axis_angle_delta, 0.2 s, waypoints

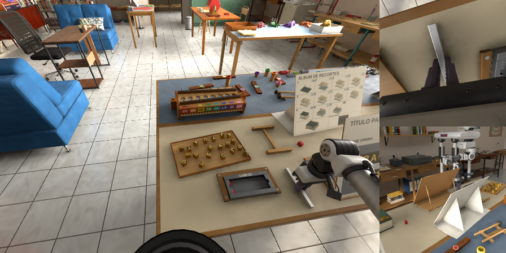R 472 -463 20, 1 -1 -100, 1 100 -1, 11. Base. Head -8 43. Camera 252 -12 600, 72 -10 -69, -14 -99 0

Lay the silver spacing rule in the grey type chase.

position: 0.0 0.0 0.5; gripper: 0.0
base: 0.0 0.0 0.0
